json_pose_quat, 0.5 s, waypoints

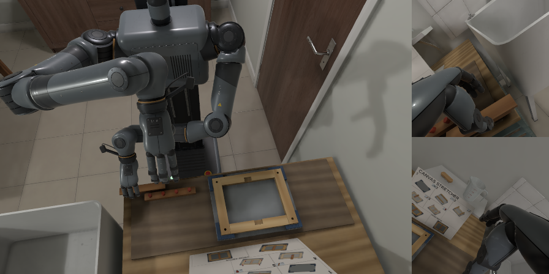R 505 3 490, 0 0 -100, 100 0 0, 96, tips 17 -13 122, 29 106 123, 6 107 125, -18 107 121. L 403 -218 72, 2 -7 -100, -100 -6 -1, 52, tips 17 -13 124, 27 -81 125, 6 -81 125, -16 -81 121. Base. Camera 808 78 1065, -52 3 -85, 10 99 -3
{"right": {"position": [0.505, 0.003, 0.490], "rotation": [0.000, -0.707, -0.707, 0.000], "gripper": 0.096, "thumb": [0.017, -0.013, 0.122], "index": [0.029, 0.106, 0.123], "middle": [0.006, 0.107, 0.125], "ring": [-0.018, 0.107, 0.121]}, "left": {"position": [0.403, -0.218, 0.072], "rotation": [0.020, 0.726, -0.687, 0.030], "gripper": 0.052, "thumb": [0.017, -0.013, 0.124], "index": [0.027, -0.081, 0.125], "middle": [0.006, -0.081, 0.125], "ring": [-0.016, -0.081, 0.121]}, "base": [0.000, 0.000, 0.000]}

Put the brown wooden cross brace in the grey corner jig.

{"right": {"position": [0.505, 0.004, 0.490]}, "left": {"position": [0.399, -0.217, 0.051], "rotation": [0.020, 0.719, -0.694, 0.027], "gripper": 0.043, "thumb": [0.017, -0.018, 0.124], "index": [0.027, -0.076, 0.125], "middle": [0.006, -0.076, 0.125], "ring": [-0.016, -0.076, 0.121]}}
